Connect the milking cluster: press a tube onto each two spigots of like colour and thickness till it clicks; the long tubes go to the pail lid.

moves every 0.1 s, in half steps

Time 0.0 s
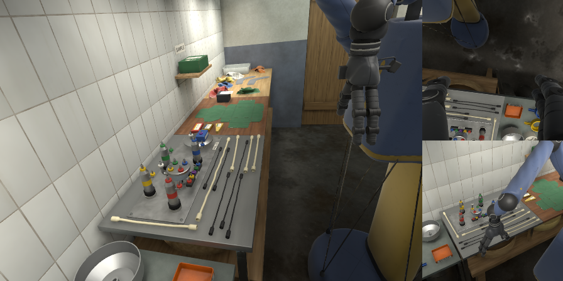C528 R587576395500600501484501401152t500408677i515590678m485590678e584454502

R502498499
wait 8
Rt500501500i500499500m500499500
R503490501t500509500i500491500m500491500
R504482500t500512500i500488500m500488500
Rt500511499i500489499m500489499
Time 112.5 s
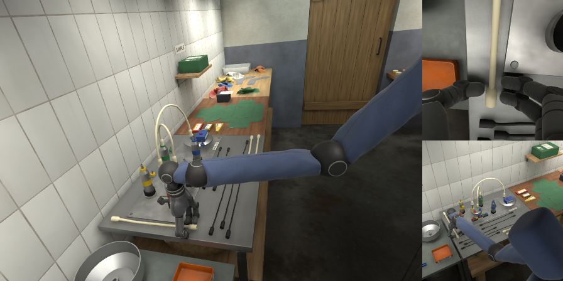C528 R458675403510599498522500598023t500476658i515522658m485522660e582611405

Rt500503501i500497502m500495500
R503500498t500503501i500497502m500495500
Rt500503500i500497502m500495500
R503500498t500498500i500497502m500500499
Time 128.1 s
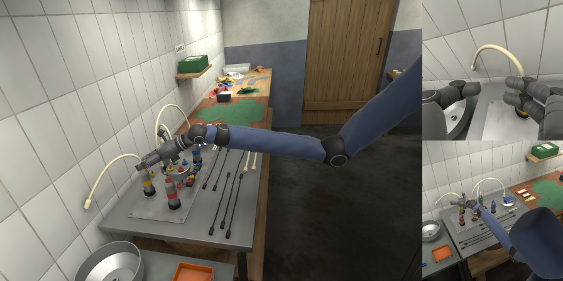C528 R414623438410543497511531594037t500469659i515529660m485529660e602623435

R475504424484524477500t500496500e446472441
R475506424488528484500e453474446
R477512428491528492500e460478454
R478518430493528499500e467482454
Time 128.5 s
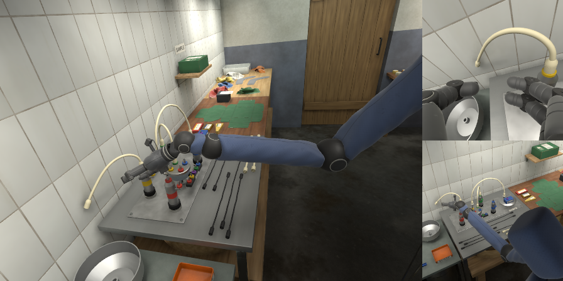C528 R409626423415552509532537587044t500466659i515533660m485532660e594619423

R478522430493528508500e472484451
R479530427491526517500e480490445
R481538430492522526500
R483538438492514530500
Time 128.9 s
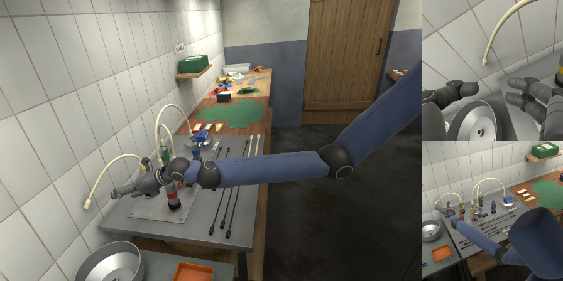C528 R405632410412544519540546579045t500466659i515533660m485533660e591618412

R485532449492508530500
R487528461493502527500
R489522472493500525500
R488516484494498522500
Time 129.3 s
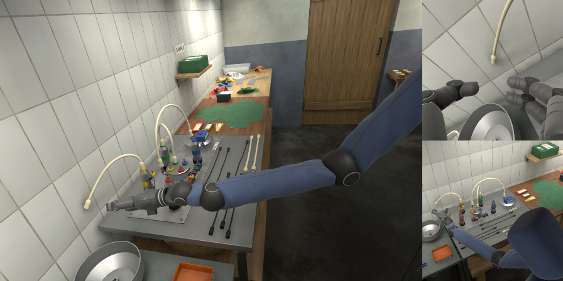C528 R400639401405526519532560574045t500466659i515533660m485533660e592619404

R489508493494498517500
R492502498497498511500
hold
hold
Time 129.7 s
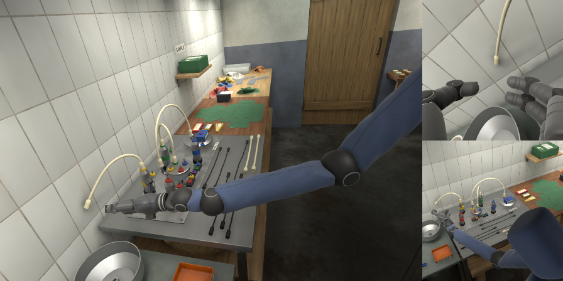C528 R399640400404521518527563573045t500466659i515533660m485533660e591619403

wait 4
R504496500
hold
hold
hold
